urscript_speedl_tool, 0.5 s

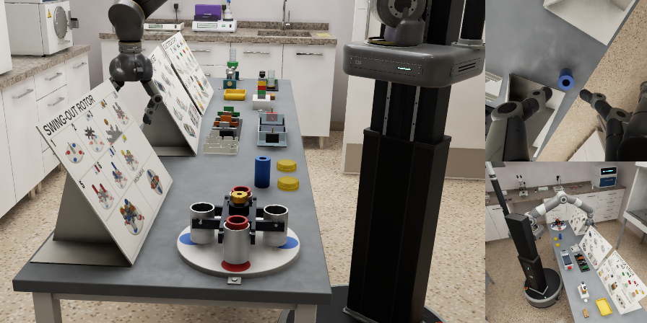R -290 383 1412, -1 100 0, -93 0 -36, 50, tips 0 -38 176, 30 124 157, 0 35 178, -30 124 157. Base. Camera 519, 1 34 94, 100 -2 0

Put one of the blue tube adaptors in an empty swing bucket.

speedl(in_tool([0.000, 0.000, 0.028, 0.00, 0.00, 0.00]), a=5)
rq_move(172)
set_thumb([0.000, 0.000, 0.000])
set_index([0.000, 0.000, 0.000])
set_middle([0.000, 0.000, 0.000])
set_ring([0.000, 0.000, 0.000])
set_base([0.000, 0.000, 0.000])
